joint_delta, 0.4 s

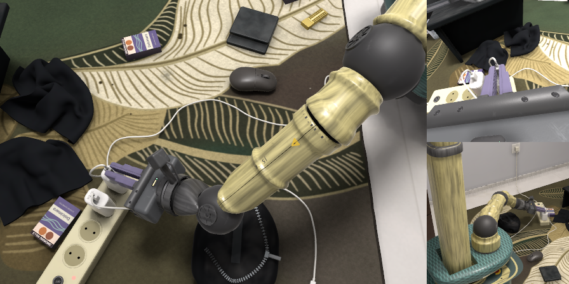R joints -53 97 -26 38 -61 51 -53, 704 361 124, 86 -38 -34, -41 -91 -1, 7. Torso joints 49. Camera 515 609 803, 1 -42 -91, -100 -3 0

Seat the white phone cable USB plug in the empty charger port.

R510525507458506511483494
